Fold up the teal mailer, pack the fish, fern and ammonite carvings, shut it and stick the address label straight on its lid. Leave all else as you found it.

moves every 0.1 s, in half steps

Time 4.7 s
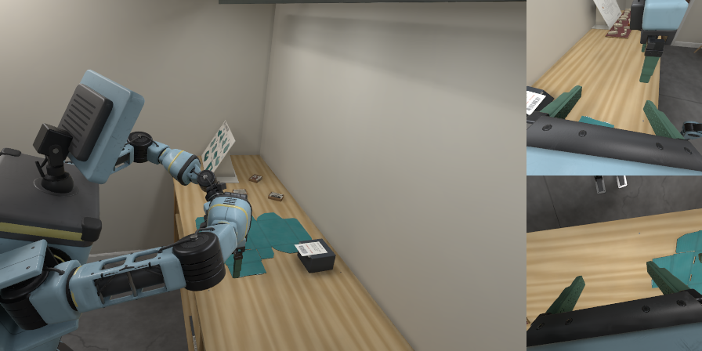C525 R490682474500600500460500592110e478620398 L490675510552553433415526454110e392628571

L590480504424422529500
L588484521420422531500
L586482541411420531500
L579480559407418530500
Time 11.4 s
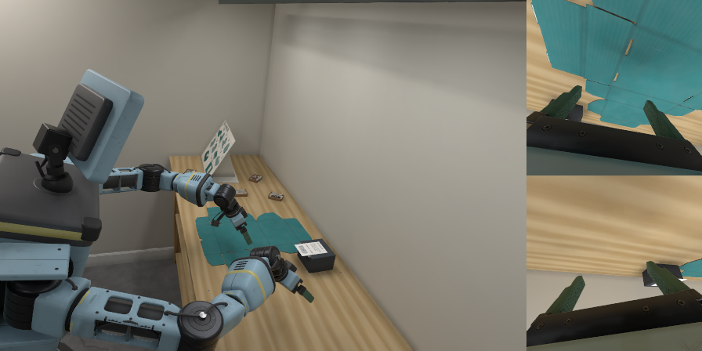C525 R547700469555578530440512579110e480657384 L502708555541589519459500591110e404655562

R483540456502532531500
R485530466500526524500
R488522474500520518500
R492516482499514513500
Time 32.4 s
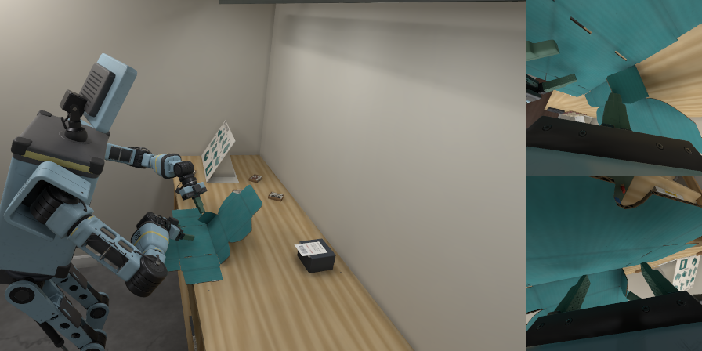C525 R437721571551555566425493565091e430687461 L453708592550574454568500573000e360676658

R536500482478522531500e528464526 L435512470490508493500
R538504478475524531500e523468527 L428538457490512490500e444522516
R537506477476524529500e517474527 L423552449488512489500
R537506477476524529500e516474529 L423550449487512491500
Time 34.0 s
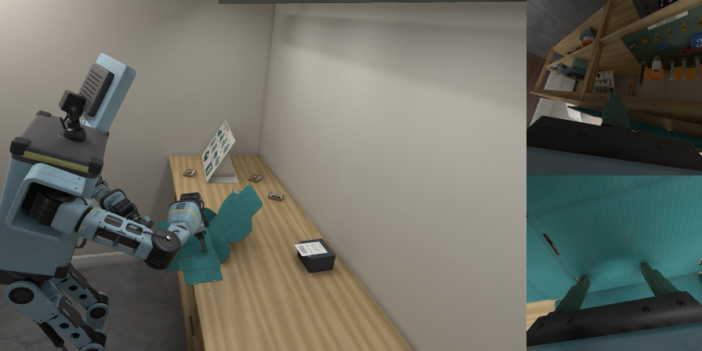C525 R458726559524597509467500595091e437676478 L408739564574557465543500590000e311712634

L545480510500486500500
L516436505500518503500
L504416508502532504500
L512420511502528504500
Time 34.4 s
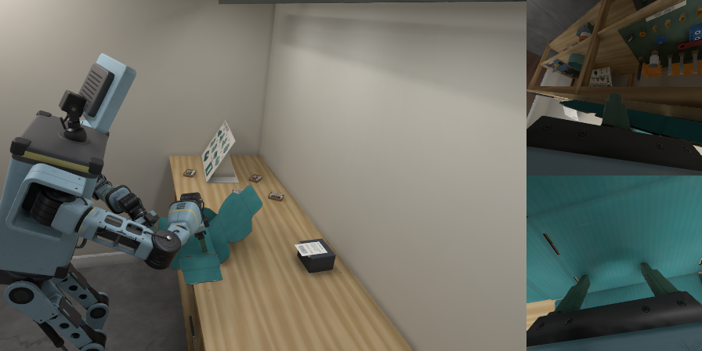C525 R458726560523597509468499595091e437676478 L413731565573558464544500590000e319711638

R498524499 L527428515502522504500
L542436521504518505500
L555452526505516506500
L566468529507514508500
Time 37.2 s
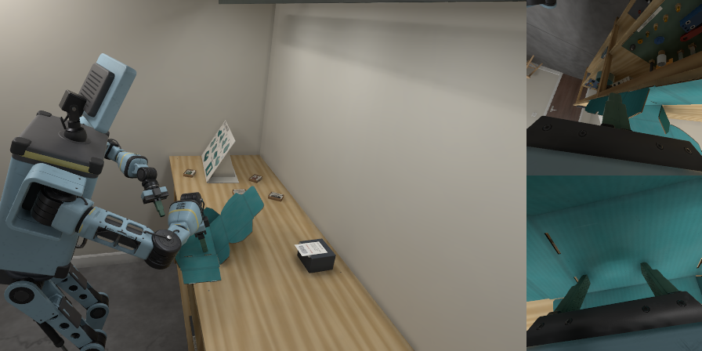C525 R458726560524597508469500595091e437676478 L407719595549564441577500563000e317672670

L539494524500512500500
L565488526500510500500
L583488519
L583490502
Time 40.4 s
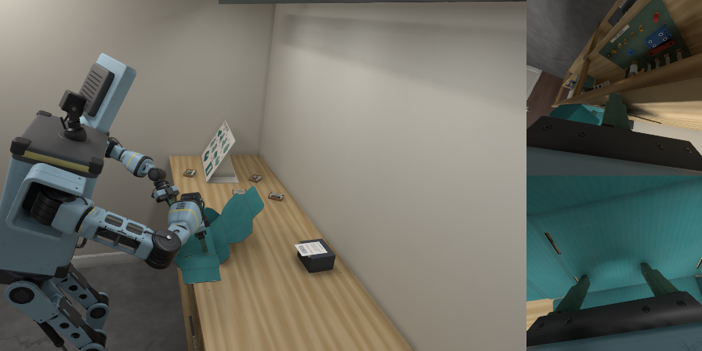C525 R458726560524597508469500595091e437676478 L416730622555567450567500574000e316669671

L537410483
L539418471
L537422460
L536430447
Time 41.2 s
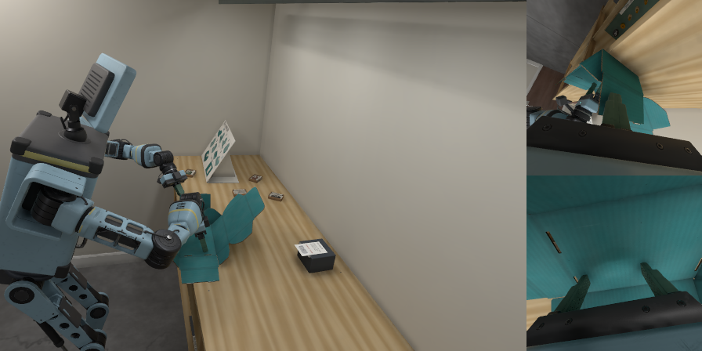C525 R458726560524597508469500595091e437676478 L430698601555567450567500574000e335673668

L527490413
L527506413500500500500e573534462
L525516419e564532460
L515514449
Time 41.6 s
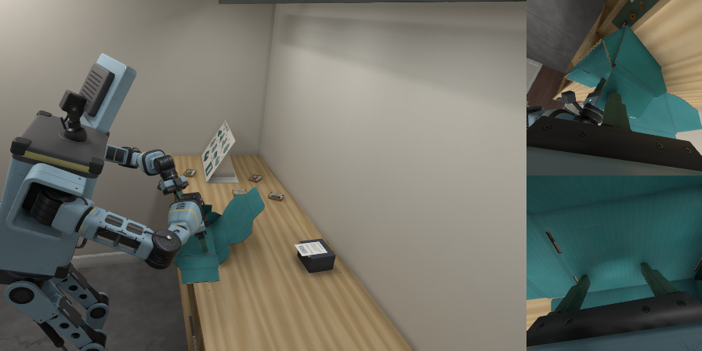C525 R458726560524597508469500595090e437676478 L435698585555567450567500574000e350681660

L504504488
L492492534
L481486570
L476494589
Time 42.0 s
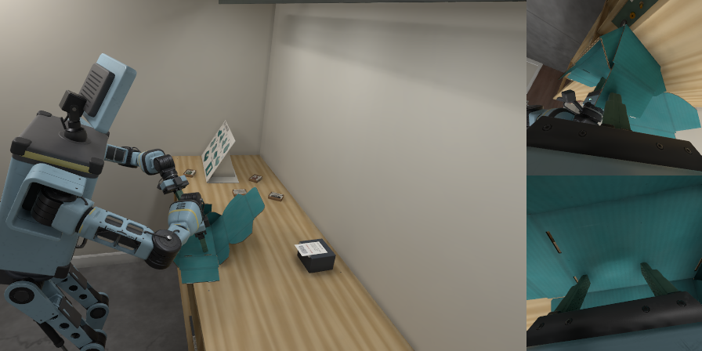C525 R458726560524597508469500595090e437676478 L434697588555567450567500574000e346678663

L476506589
L477522585
L480528577
L489520549
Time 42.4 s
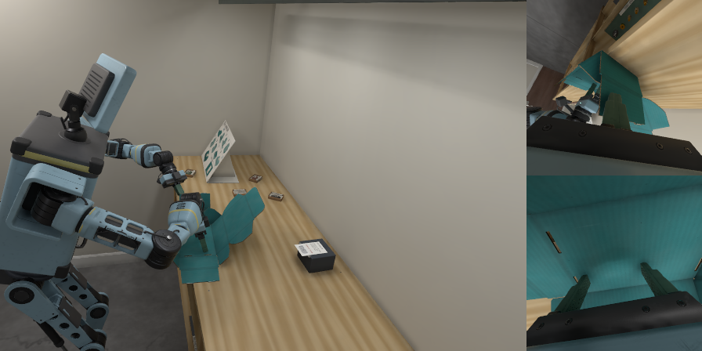C525 R458726560524597508469500595090e437676478 L429700606555567450567500574000e331671670

L499508519
hold
hold
hold
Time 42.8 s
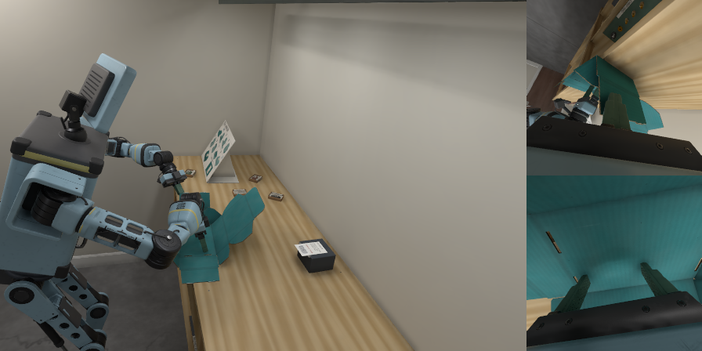C525 R458726560524597508469500595090e437676478 L428701608555567450567500574000e330670670

R496484492498496503460 L496476532504478515500
R499446484498496503460e513470485 L493450557506456529540
R510414473500498500460e517454473 L504446542509448532540
R515420459501496498460e515460459 L517466507509450532540
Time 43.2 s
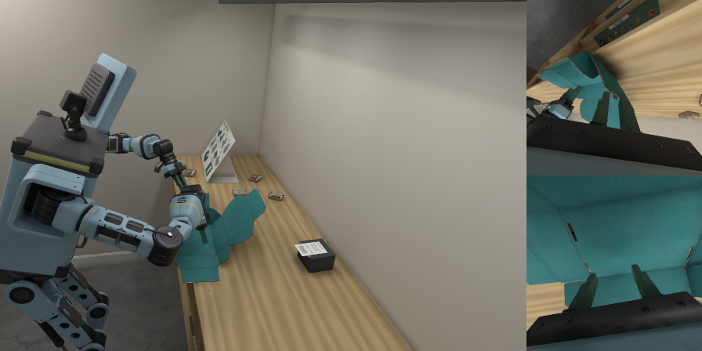C525 R459714555523597508467500594054e439671475 L428692616554579470542506591025e332666672

R527446453508480493460e509474434 L536486467507452530540
R539470454514462488460 L551500438506452529540
R547486453519450484468 L555504421507452528540
R547496453520446483500 L554504420509454529529
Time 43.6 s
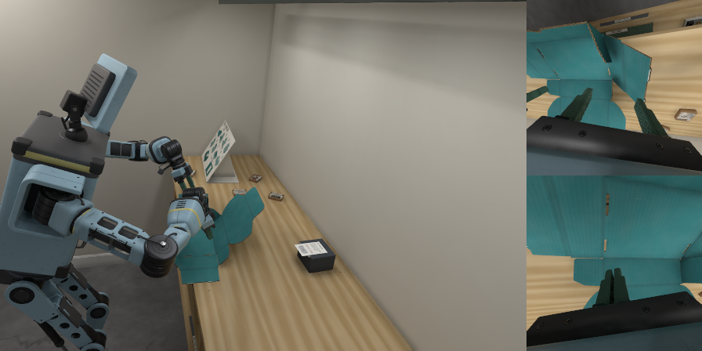C525 R468708545527593526441495581000e439667458 L439692603542590491506507600082e360670661

R547498453520444483500 L552504422509454529500
R546500454521444481500 L550508422507456528500e616472406
R546500454521444481500 L545526429505464521500e585468421
R546500454519444481500 L538542441504474515500e558488431
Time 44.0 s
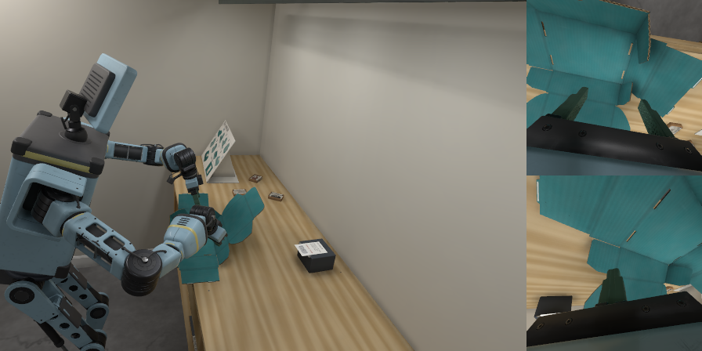C525 R478707535524583551413494549000e433666439 L449695587526596506476501597090e385665642

R545500459519446481500 L530562455501486508500e531516448
R542506464517450483500 L522574467
R552518473514466488500 L517578477
R565538483 L510578483
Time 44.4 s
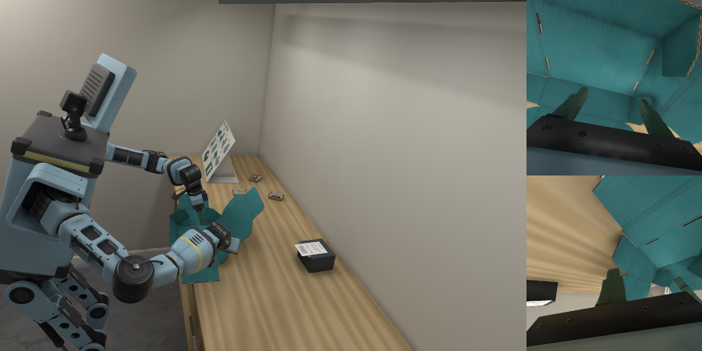C525 R488710528514574566402500522000e430667433 L454710581523597507472500596090e389670632

R552536493 L506576492
R524518498 L502574497
R503502500498500499500 L500570500
L498568499
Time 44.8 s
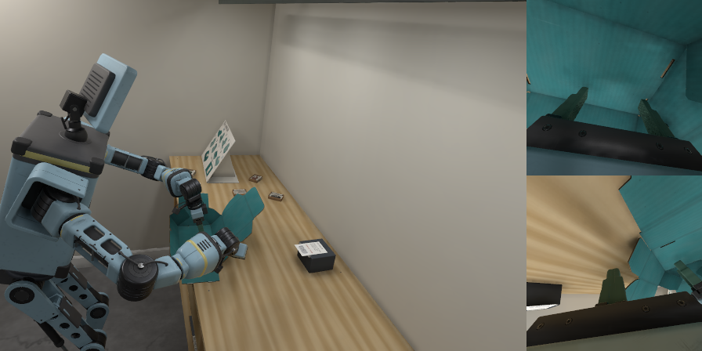C525 R493713528514574566402500521000e431669436 L454726580523597507473500596090e387677630

L500548500
hold
L499526502
hold
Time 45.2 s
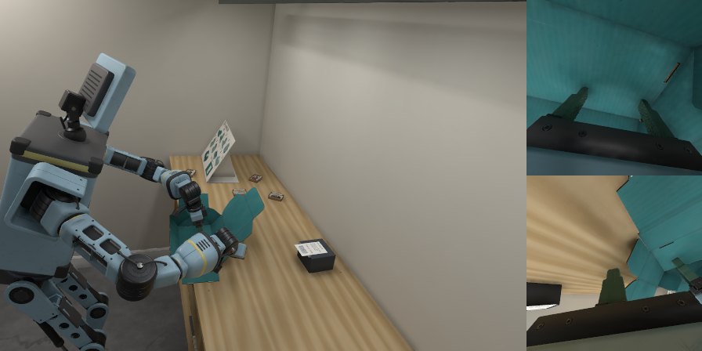C525 R493713528514574565402500521000e431669437 L454727580524597507473500596089e386679630

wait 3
R504500501
R507500500
hold
R506500502
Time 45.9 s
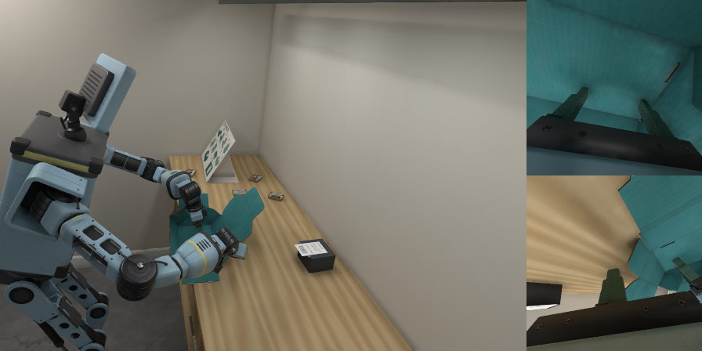C525 R493713528514574565402500521000e431669437 L454727580524597507473500596089e386679630

hold
hold
R503506502
R504528518
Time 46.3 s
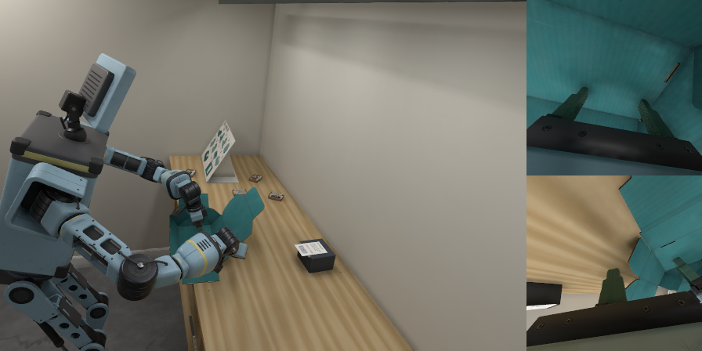C525 R494713528515574565402500521000e431669437 L454727580524597507473500596089e386679630

R506550536500502500500
R507562545
R502554538500504500500
R477516508e494500488
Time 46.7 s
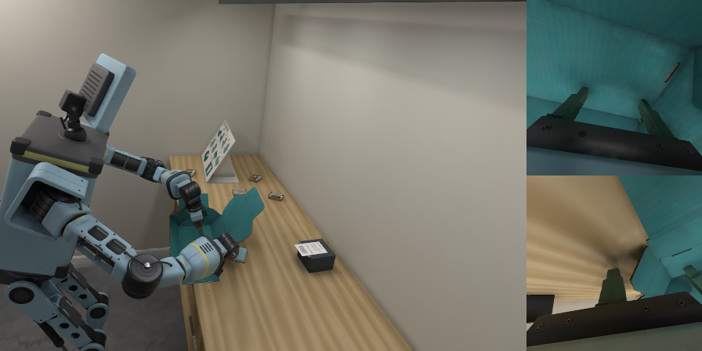C525 R494724536515574565403500523000e432675445 L454727580524597507473500596089e386679630

R450472480e484478444
R438454479
R433462500
R436468523
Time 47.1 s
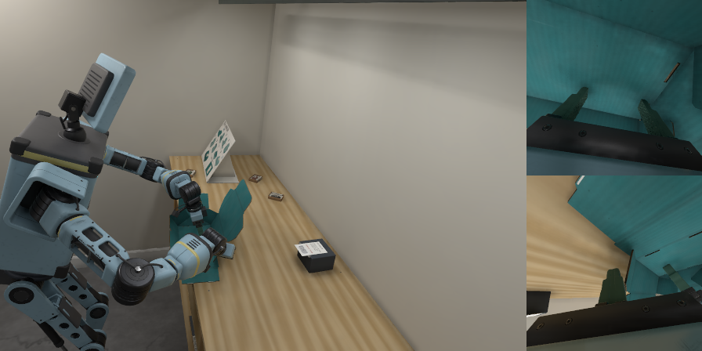C525 R481717533516574565403501524000e429671434 L454727580524597507473500596089e386679630

R440476538
R451488553
R464498566
R484512573
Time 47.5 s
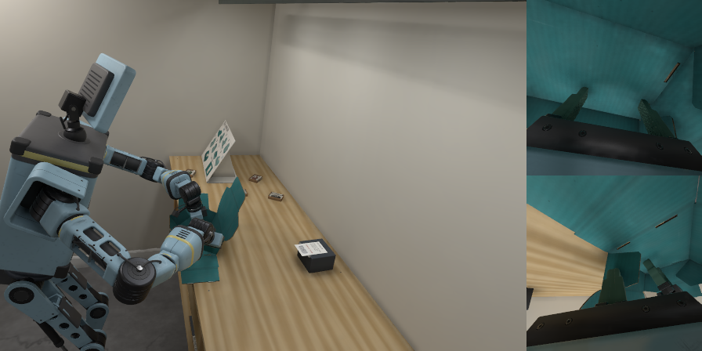C525 R470714544516574565403500524000e430672437 L454727580524597507473500596089e386679630

R499522569e519516559
R504520545e513508539
R505502514
R499464484
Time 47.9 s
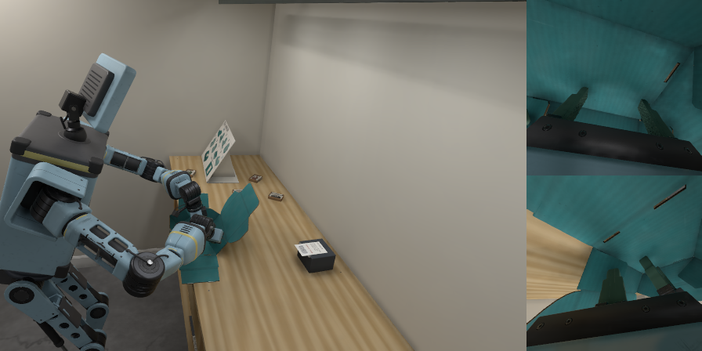C525 R470716553516574565403500523000e433674445 L454727580524597507473500596089e386679630

R492428467
R483428453503498500500
R471450441504494501500
R462480427507490500500
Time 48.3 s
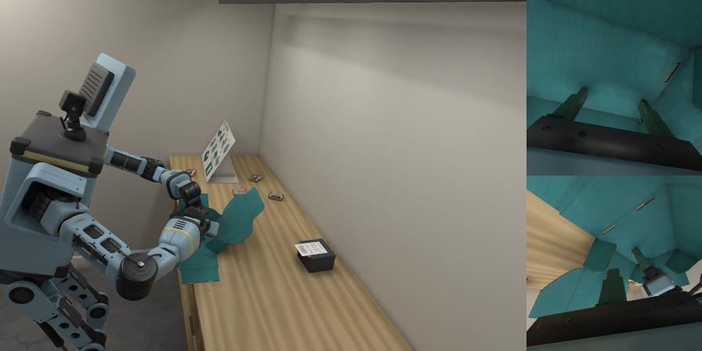C525 R465703543515573566402500522000e430668434 L454727580524597507473500596089e386679630

R453500418511488498500
R448512415511488498500
R447510417510488500500
R445514420510490500500
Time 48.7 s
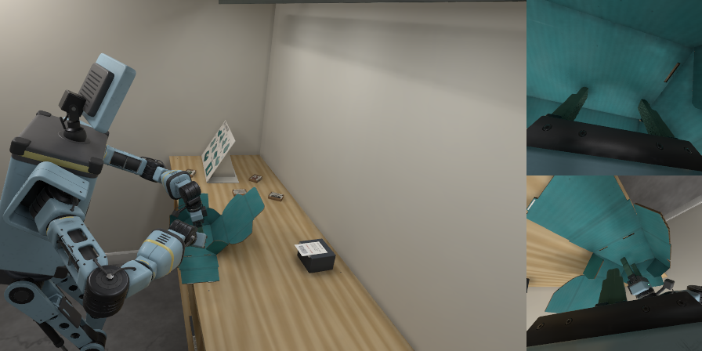C525 R454703525510568573401500514000e417663415 L454727580524597507473500596089e386679630

R441520425510490500500
R432528437
R424536454
R426542476
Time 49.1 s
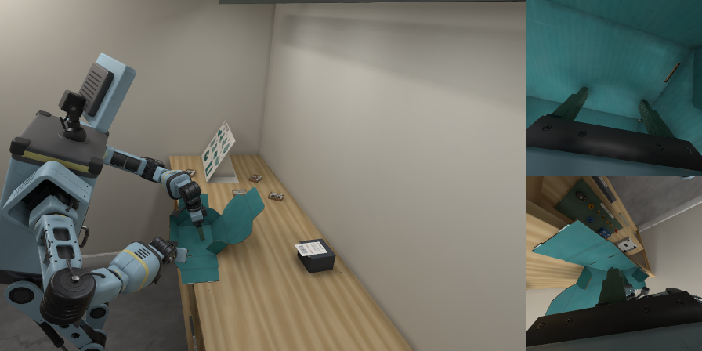C525 R439709512508564576400500510000e403655402 L454727580524597507473500596089e386679630

R438546497
R460546538
R480542567e539564538
R503524554500500500500 Le499502502
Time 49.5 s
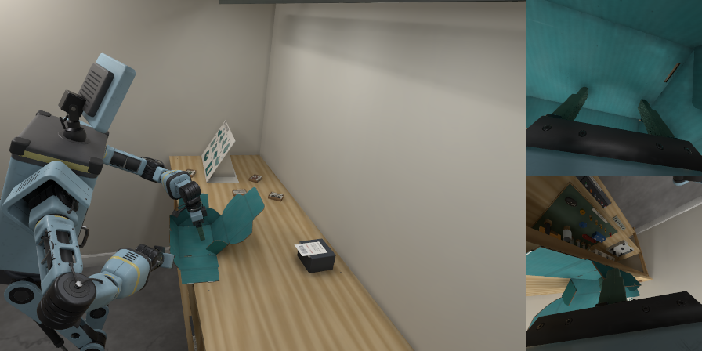C525 R429718518507564576400500510000e404661404 L454727580524597507473500596089e386679630

R519504524
R548488513
R572484520
R573484539
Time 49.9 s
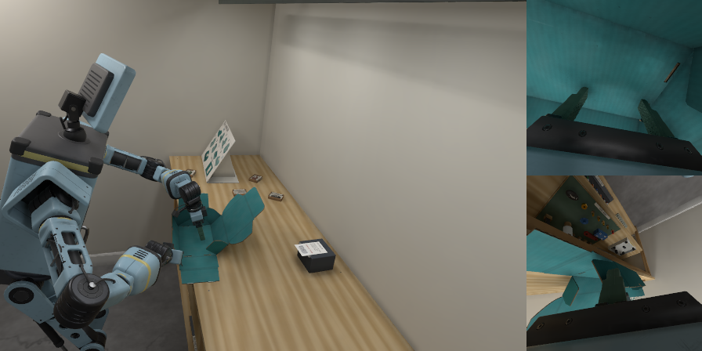C525 R438716523507564576400500509000e410665409 L454727580524597507473500596089e387678630

R560490557
R536496569
R516502573
R491510573
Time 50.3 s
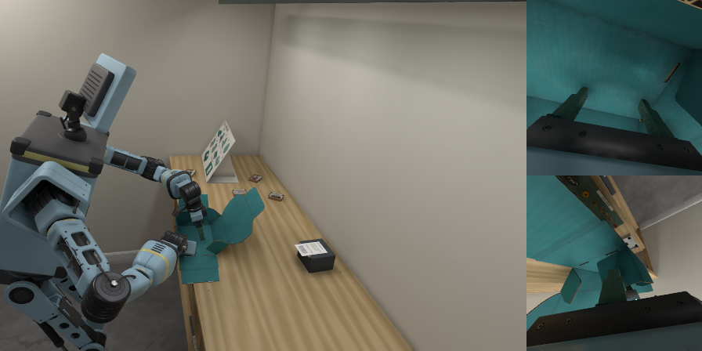C525 R446715536507564576400500509000e418672421 L454727580524597507473500596089e387678630

R474516565
R479514539
R492506514
hold
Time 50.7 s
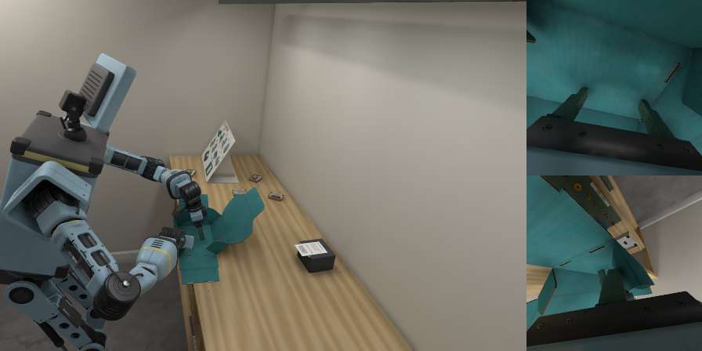C525 R442717545507564576400500509000e421678427 L454727580524597507473500596089e387678630

hold
hold
hold
hold
R502506501
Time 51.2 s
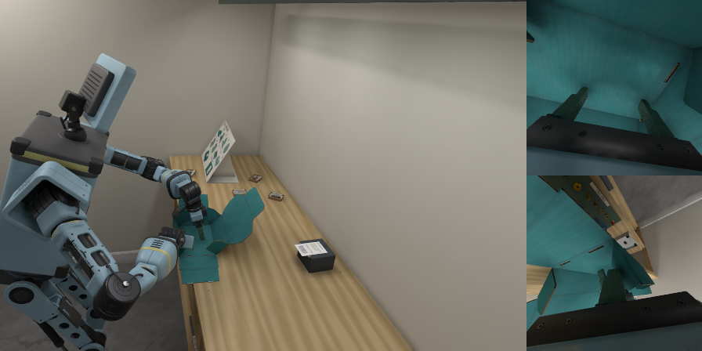C525 R441717545507564576400500509000e421678427 L454727580524597507473500596089e387678630

hold
hold
hold
R502460484e503470482
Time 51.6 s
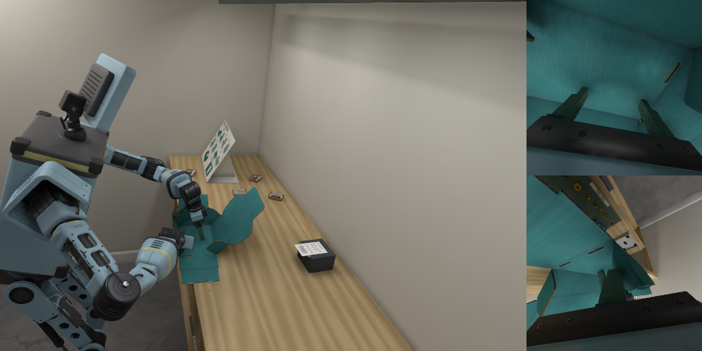C525 R441717545507564576400500509000e421678427 L454727580524597507473500596089e387678630

R500420466
R501420444
R499452427
R502478410
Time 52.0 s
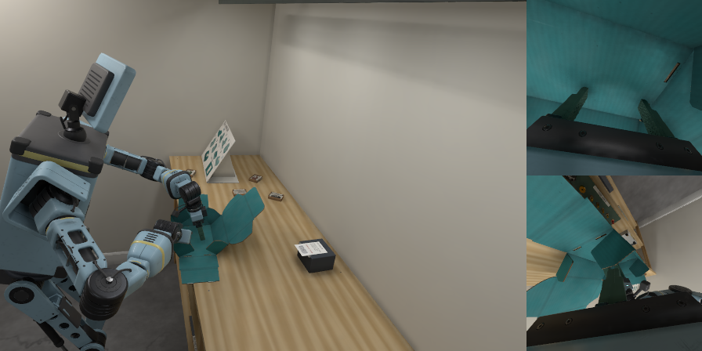C525 R441702531507564576400500509000e417666417 L454727580524597507473500596089e387678630

R505502399
R509530403499508502500
R516552407497516500500
R520564413497518500500
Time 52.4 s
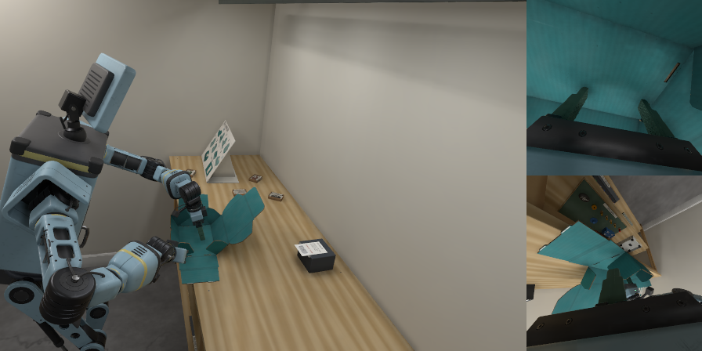C525 R443709510513565575401500517000e404656403 L454727580524597507473500596089e387678630

R520568415496518502500
R521572424496518502500
R521574438497516500500
R519574477497510500500
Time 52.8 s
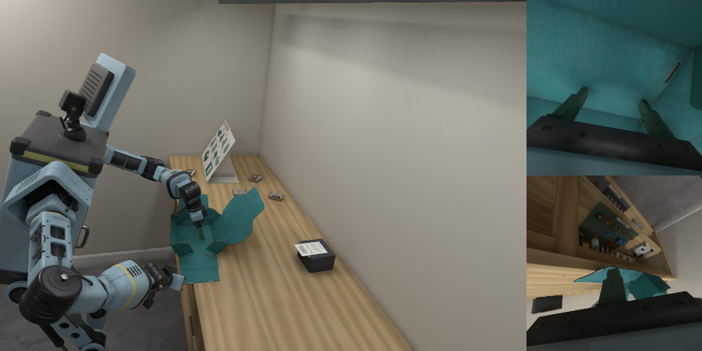C525 R446725496522567571404500529000e398652399 L454727580524597507473500596089e387678630

R518574516
R519568539
R519550541
R517484527
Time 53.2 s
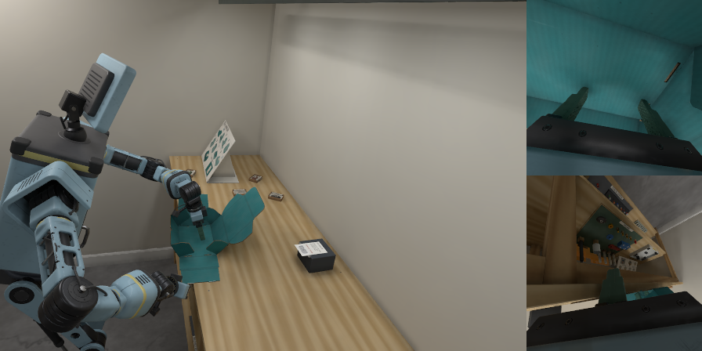C525 R450736503522567571404499529000e403663404 L454727580524597507473500596089e387678630

R508422516
R507398518e501458488
R506406529e510470497
R509414542
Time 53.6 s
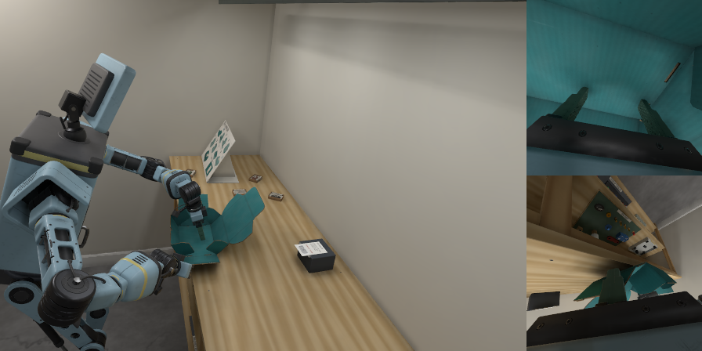C525 R451716507522567571404500530000e404657403 L454727580524597507473500596089e387678630

R507422552
R504428562
R501438570502502501500
R492450578
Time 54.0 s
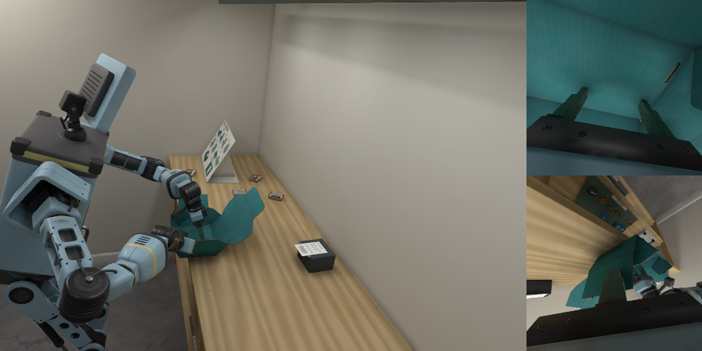C525 R451701521522567571405500530000e410660408 L454727580524597507473500596089e387678630

R486464584
R481478590
R480490592
R480506592e547542582
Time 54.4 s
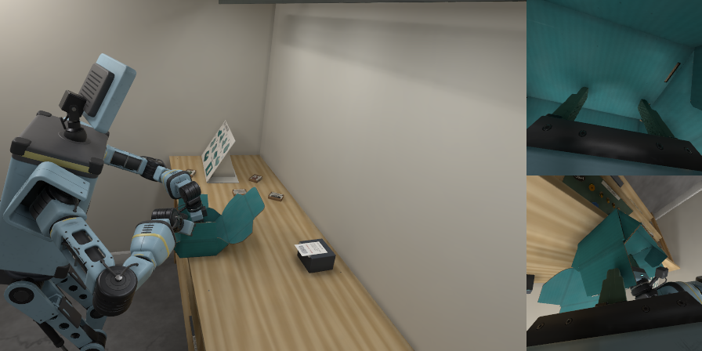C525 R446697540522567571405500530000e422669422 L454727580524597507473500596089e387678630

R481516583
R488514553
R498506513
R510494465
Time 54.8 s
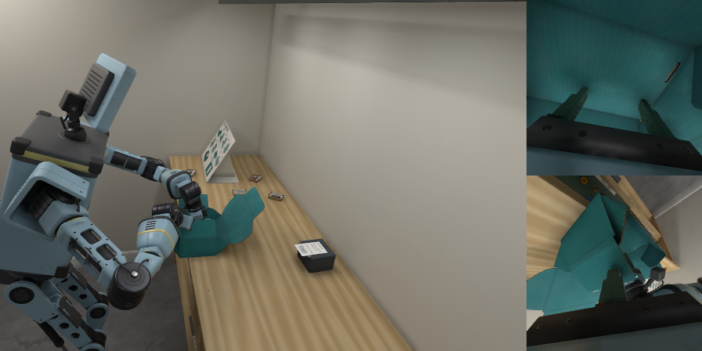C525 R444698548522567571405500530000e427674433 L454727580524597507473500596089e387678630

R520488428
R525494412
R526506410
R525522412
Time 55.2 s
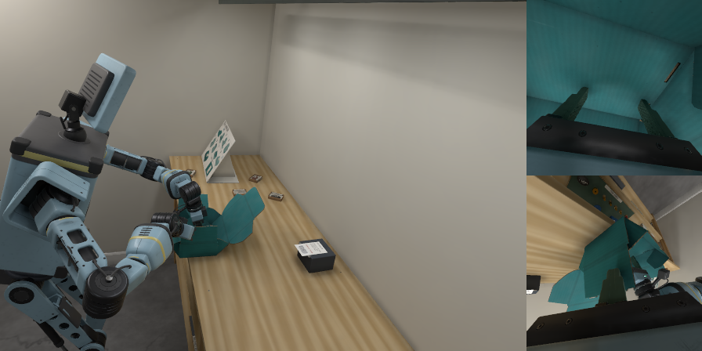C525 R448697531522567571405499530000e418665417 L454727580524597507473500596089e387678630

R526524417497498500500
R528494429482488504500
R528456441467478508540
R528446466458470509540
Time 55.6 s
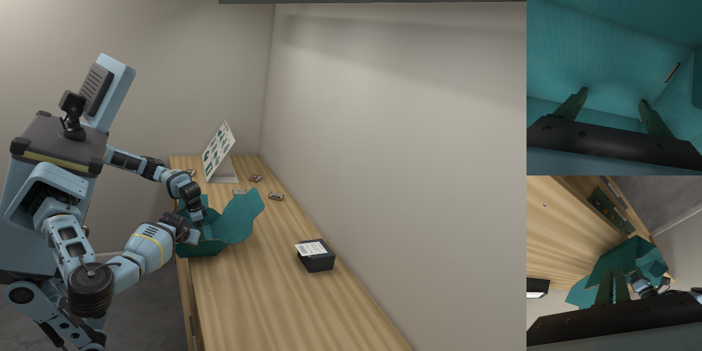C525 R454694514513578562402500520013e413657410 L454727580524597507473500596089e387678630

R529458491455468511540
R532478524452466512540e593494603
R535492550450466510540e602488635
R537502567449464512540
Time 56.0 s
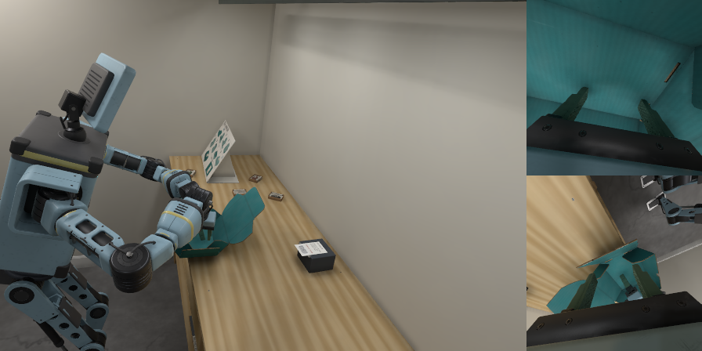C525 R460689520494594532400495495071e431655429 L454727580524597507473500596089e387678630

R538506573449466512540
R537510572451468509532
R532520568457470508500e536464653
R525544561474482505500e517476612
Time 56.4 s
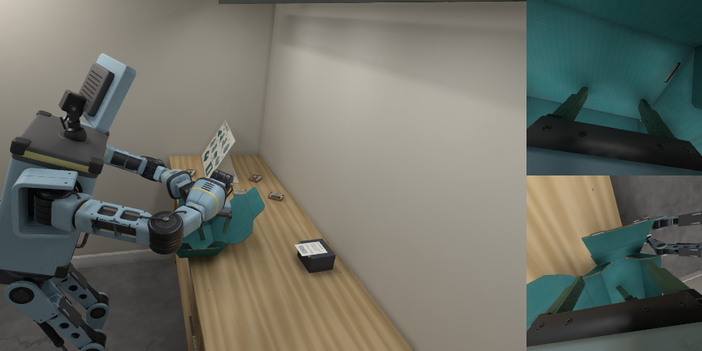C525 R466692533483599501404484477110e444649463 L454727580524597507473500596089e387678630

R521562553490494500500e504502572
R513550529
R506520512
hold
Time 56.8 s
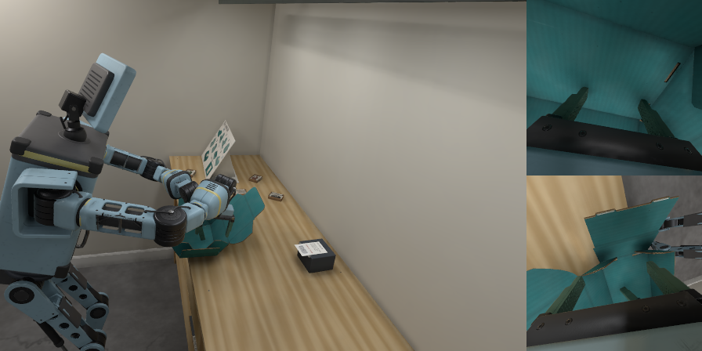C525 R468700540483598496405483475110e444650473 L454727580524597507473500596089e387678630

hold
hold
R498526503
R492544507
